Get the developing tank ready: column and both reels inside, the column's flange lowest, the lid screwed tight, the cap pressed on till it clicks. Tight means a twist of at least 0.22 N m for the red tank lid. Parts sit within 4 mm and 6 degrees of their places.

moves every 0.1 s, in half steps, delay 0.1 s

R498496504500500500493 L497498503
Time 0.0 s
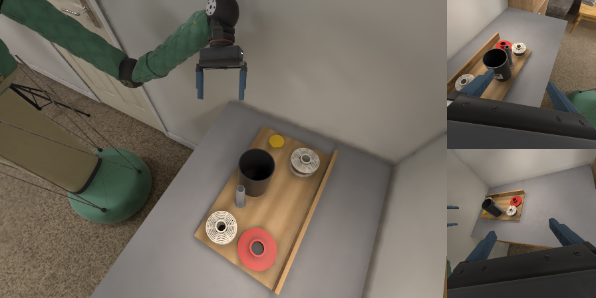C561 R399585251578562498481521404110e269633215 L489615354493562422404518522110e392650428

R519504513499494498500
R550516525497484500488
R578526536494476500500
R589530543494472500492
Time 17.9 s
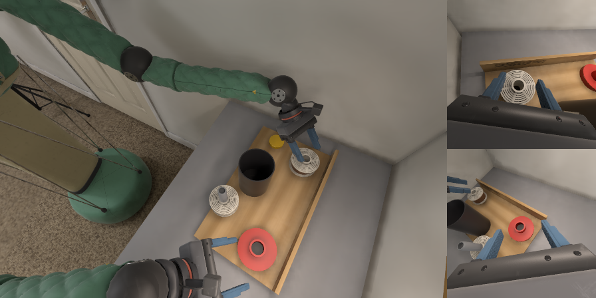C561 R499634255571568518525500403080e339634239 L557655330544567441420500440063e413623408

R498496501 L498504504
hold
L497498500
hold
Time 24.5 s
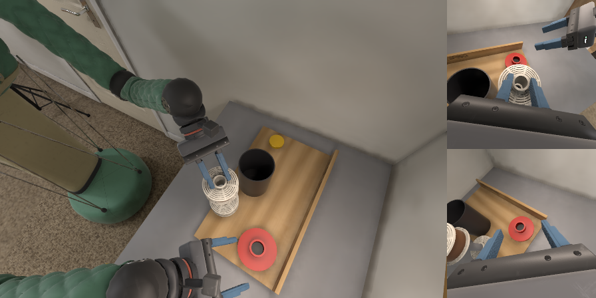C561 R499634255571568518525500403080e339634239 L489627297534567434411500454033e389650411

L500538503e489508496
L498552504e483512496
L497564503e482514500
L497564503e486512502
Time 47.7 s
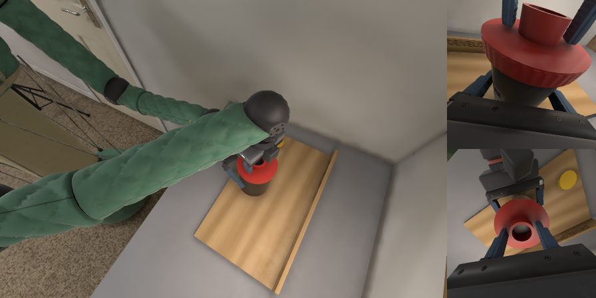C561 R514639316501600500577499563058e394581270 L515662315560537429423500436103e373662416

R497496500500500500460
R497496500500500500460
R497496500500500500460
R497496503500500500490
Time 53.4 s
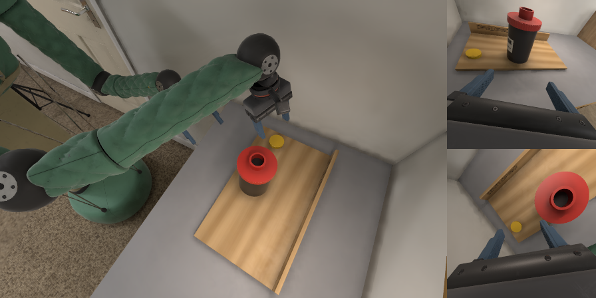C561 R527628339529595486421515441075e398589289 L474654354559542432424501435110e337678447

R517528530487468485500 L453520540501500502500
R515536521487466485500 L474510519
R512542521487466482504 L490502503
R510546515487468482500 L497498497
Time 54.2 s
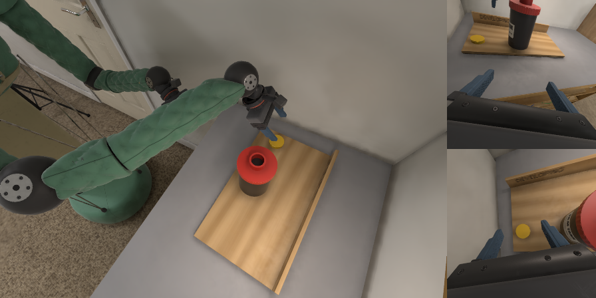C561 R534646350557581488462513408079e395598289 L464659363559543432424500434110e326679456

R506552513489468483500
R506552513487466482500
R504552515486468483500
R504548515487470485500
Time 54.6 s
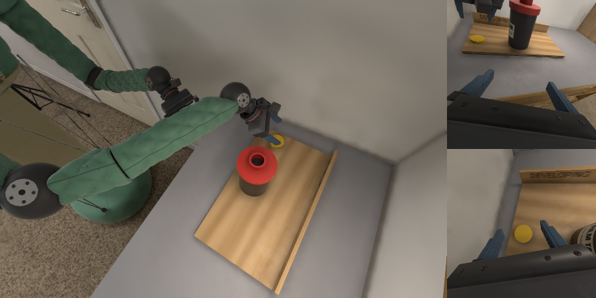C561 R536658353568573496486507401076e392603287 L464659363559543432424500435110e326679456

R506540513491474486500
R502528506495484491500
R497518503
R496510498
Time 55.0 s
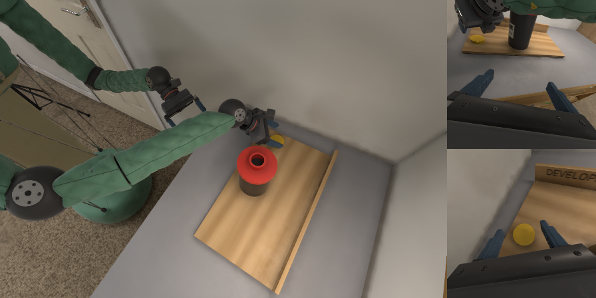C561 R538667355574567503505500400076e390607288 L464659363559543432424500435110e326679456

R496506498
hold
hold
hold
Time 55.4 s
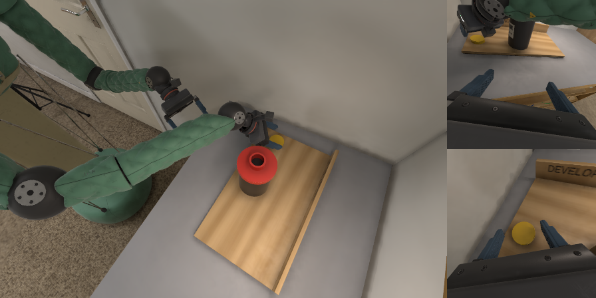C561 R538669355574567504505500400076e390608289 L464659363559543432424500435110e326679456

hold
hold
R497494497 L496496495
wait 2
L499498498
hold
R497498500
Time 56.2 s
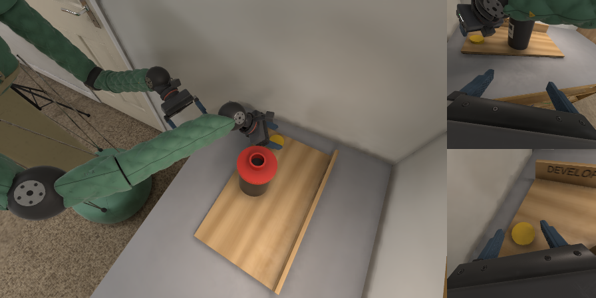C561 R538669355574567504505500400076e390608288 L464659363559543432424500435110e326679456

R500512500
R504526502
R504532502500500503500
R502526499
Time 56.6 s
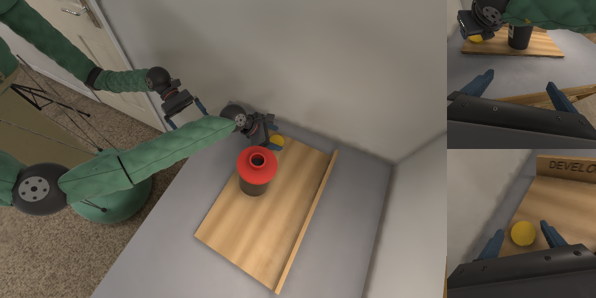C561 R539673356574567504505500400076e390609291 L464659363559543432424500434110e326679456

R497512497500500500500
hold
hold
R496496501
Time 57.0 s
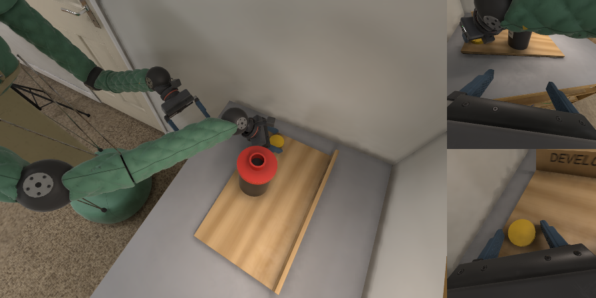C561 R539676355574567503505500400076e390610293 L464659363559543432424500435110e326679456

R496496501500500500460
R497496500500500500460
R497496497500500500460
R496496498500500500460
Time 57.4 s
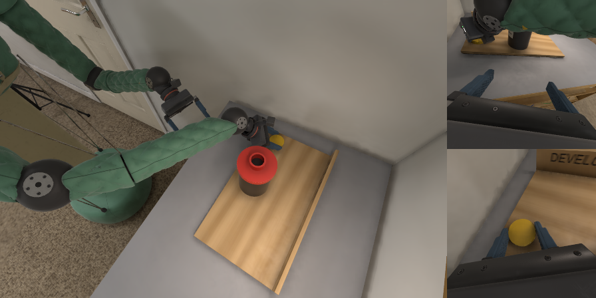C561 R539676355574567503505500400053e390610293 L464659363559543432424500435110e326679456

R496494498500500500490
R497478500502500499490
R497454500502500499490
R497426500
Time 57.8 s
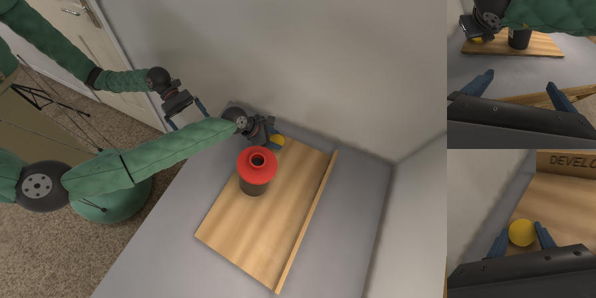C561 R539674355574567504505500400053e390609293 L464659363559543432424500435110e326679456

R496406498
R497392497
R497392500e518452484
R499390498
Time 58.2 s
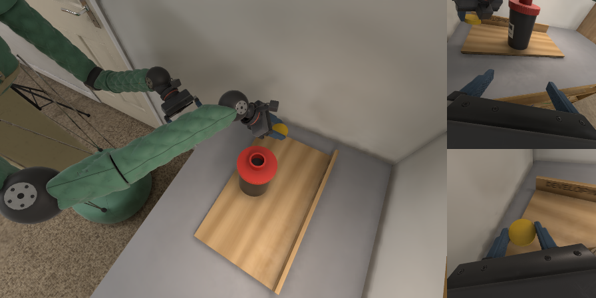C561 R539655355574567504505500400053e391603286 L464659363559543432424500435110e326679456

R496392495
R488400486
R480402470
R463432444
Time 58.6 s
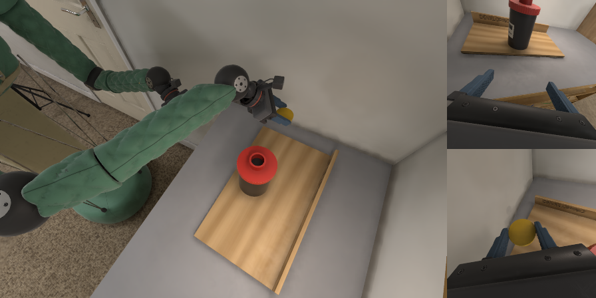C561 R538633353574567504505500400053e394593279 L464659363559543432424500435110e326679456

R451456424
R445484413
R445498410e457506421
R444504409e454504421
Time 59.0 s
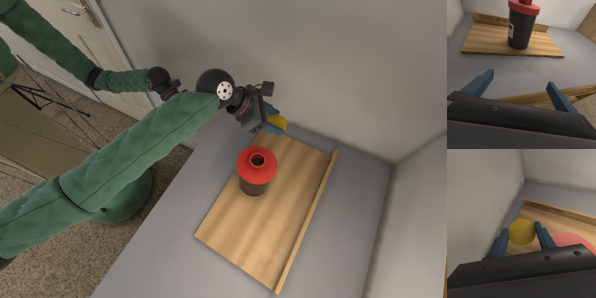C561 R528625338574567504505500400053e387591262 L463659362559543432424500435110e326679456

R442504410
R448506421
R459504436
R475506464
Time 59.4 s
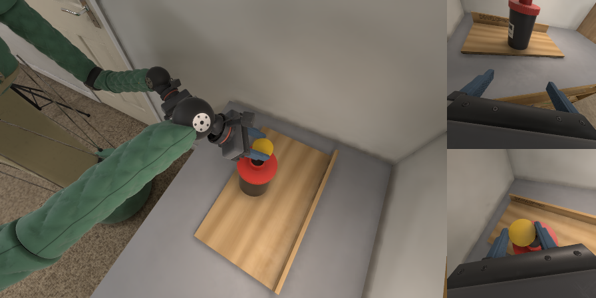C561 R517627320574567504505500400053e376592244 L463659362559543432424500435110e326679456

R488510486
R498510501
R498506501
R497502503
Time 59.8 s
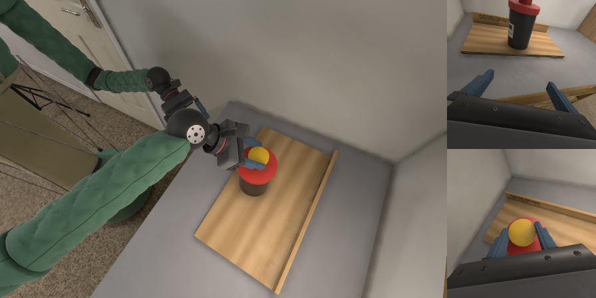C561 R515629317574567504505500400053e372593240 L464659362559543432424500435110e326679456

hold
L497496500
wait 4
R500498503
hold
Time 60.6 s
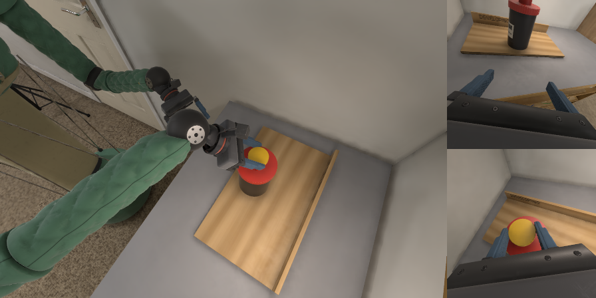C561 R515630317574567504505500400053e372594240 L464659362559543432424500435110e326679456

hold
hold
R496502501
R494508500
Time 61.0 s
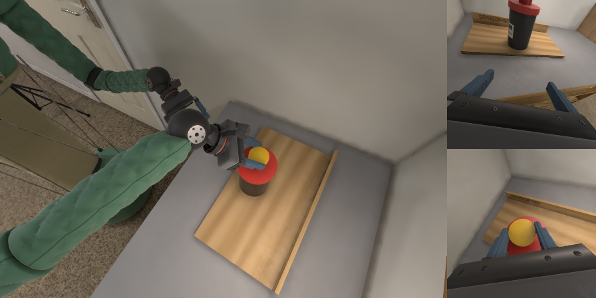C561 R515630317574567504505500400053e372594240 L464659362559543432424500435110e326679456

R496514498
R497514500
R498514501
R498520501
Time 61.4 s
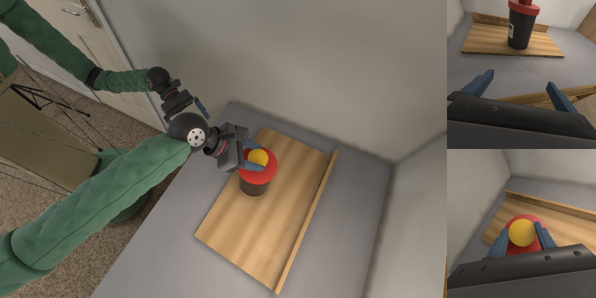C561 R515633317574567504505500400053e372595240 L463659362559543432424500435110e326679456

R498516501
R497518500
hold
R498518501
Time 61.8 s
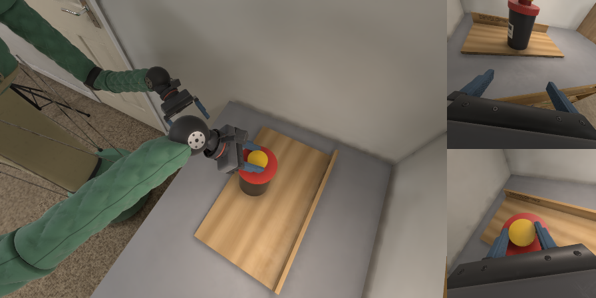C561 R515634317575566504505500400053e371597241 L463659362559543432424500435110e326679456

hold
hold
R498512501
R498506501
R498500501e508492506
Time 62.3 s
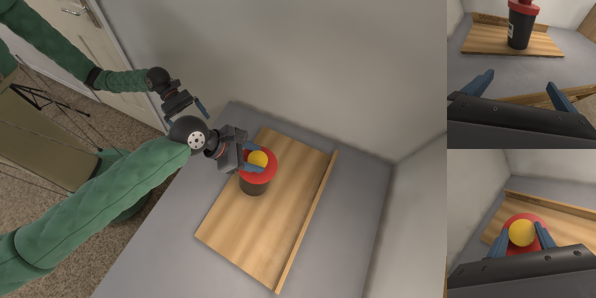C561 R515634317575566504505500400053e371597241 L463659362559543432424500435110e327679456

R497494503
R496492501
hold
hold
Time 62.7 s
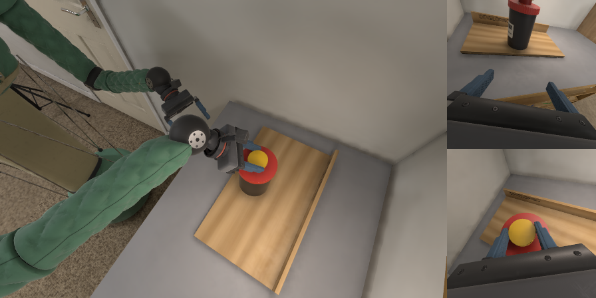C561 R515634317574567504505500400053e372596240 L464659362559544432424500435110e326679456

hold
R498494501
R498496501500500500523
hold
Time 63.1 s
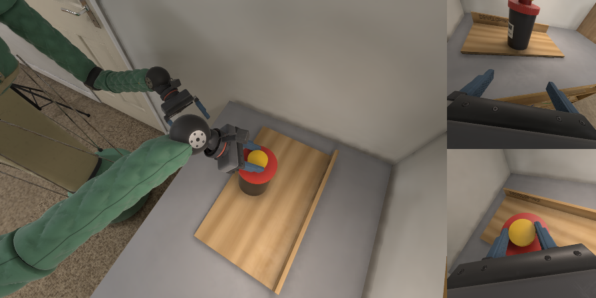C561 R515634317574567504505500400053e372595240 L463659362559543432424500435110e326679456

hold
hold
R494496500
R482482500
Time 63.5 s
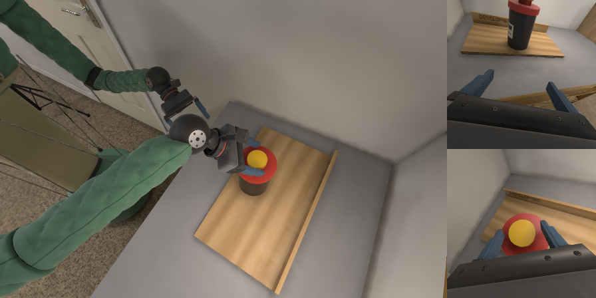C561 R515634317574567504505500400076e372595240 L463659362559543432424500435110e326679456

R465464498
R442444497
R425436498
R414438497e468482456
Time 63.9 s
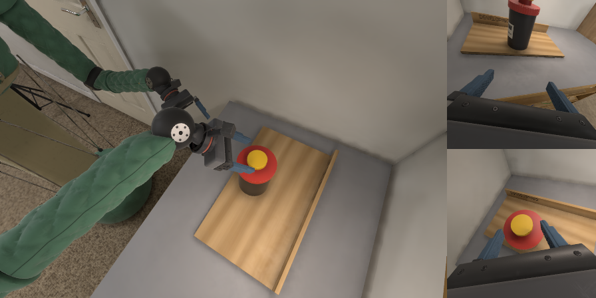C561 R506626316574567504505500400076e368594235 L464659362559543432424500435110e326679456

R414446497e467484458
R426458497e473488468
R445470500e482492479
R472482500
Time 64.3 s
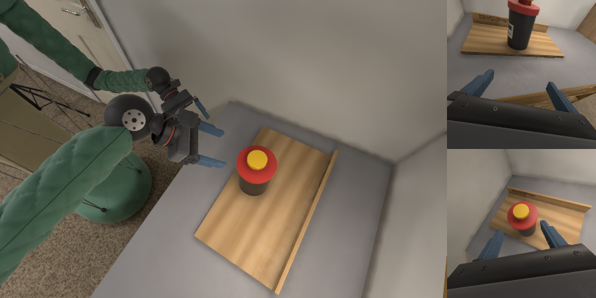C561 R490615315574567504505500400076e361590225 L463659362559543432424500435110e326679456

R490492503
hold
hold
hold
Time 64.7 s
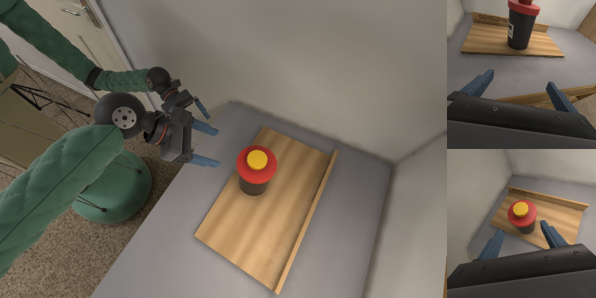C561 R488614315574567504505500400076e359589223 L464659362559544432424500435110e327679456

hold
hold
hold
hold
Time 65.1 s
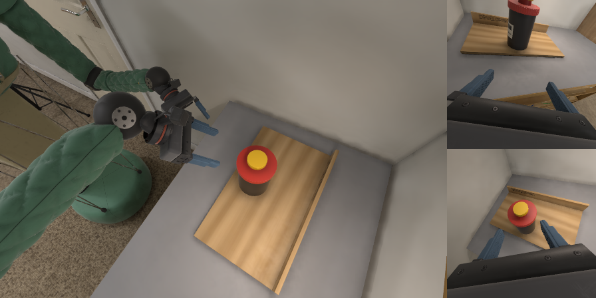C561 R487614315574567504505500400076e359589223 L463659362559543432424500435110e326679456

hold
hold
hold
hold
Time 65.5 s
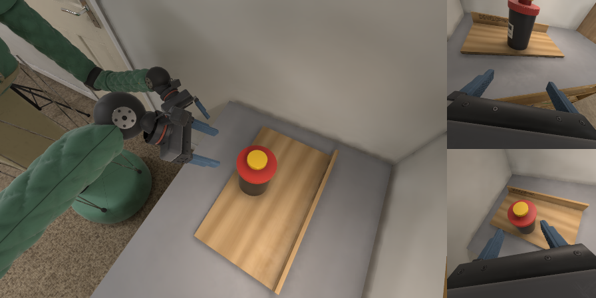C561 R487614315574567504505500400076e359589223 L463659362559543432424500435110e326679456

done
